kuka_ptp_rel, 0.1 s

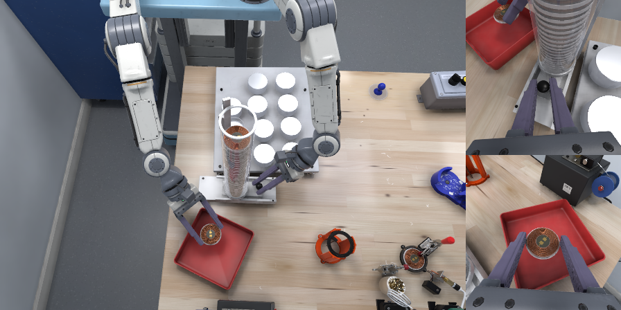R joints -14 78 51 84 22 78, 983 85 70, 59 53 -61, 67 -74 0, 56. L joints 21 68 74 61 54 50, 845 218 54, 31 -64 -71, -90 -43 0, 19. Torso joints 821. Camera 1131 155 992, -38 -2 -93, -4 100 0

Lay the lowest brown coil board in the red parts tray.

R: PTP_REL {A1 -0.13, A2 0.53, A3 -1.13, A4 -1.87, A5 -0.45, A6 2.44}
R: GRIP(46.3)
L: GRIP(0.3)
